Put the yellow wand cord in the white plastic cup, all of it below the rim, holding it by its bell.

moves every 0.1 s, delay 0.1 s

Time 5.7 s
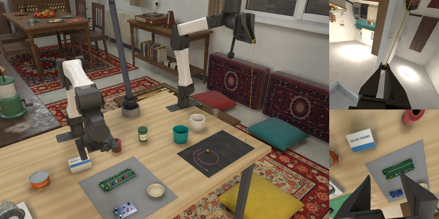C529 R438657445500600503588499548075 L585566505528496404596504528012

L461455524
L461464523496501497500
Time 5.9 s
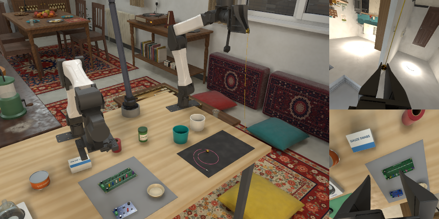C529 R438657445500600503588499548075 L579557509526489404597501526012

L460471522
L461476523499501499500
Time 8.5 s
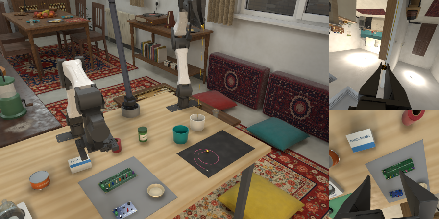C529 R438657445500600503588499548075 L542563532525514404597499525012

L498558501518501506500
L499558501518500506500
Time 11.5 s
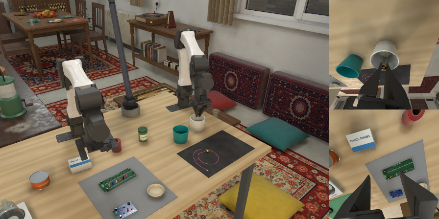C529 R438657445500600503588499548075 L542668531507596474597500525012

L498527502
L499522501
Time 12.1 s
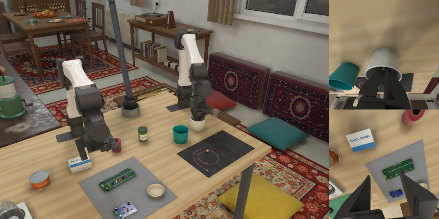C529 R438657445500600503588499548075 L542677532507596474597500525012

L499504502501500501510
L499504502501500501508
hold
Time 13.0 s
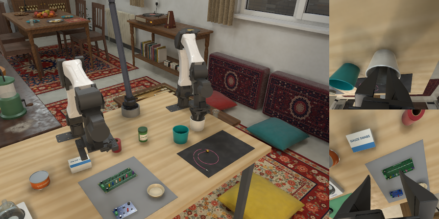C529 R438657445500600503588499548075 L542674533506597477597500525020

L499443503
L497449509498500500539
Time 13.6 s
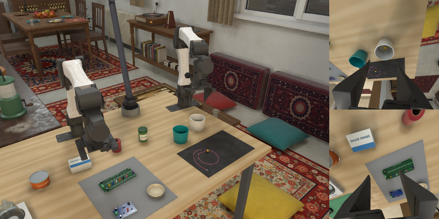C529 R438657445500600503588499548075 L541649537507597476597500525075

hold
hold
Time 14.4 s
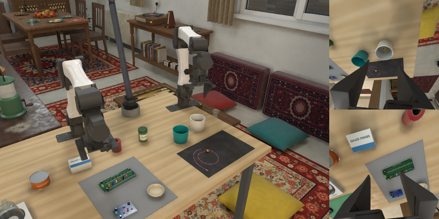C529 R438657445500600503588499548075 L540646539506597476597500524075

hold
hold
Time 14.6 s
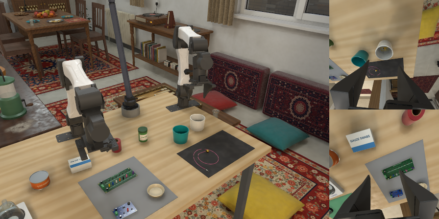C529 R438657445500600503588499548075 L540646539506597476597500524075

done
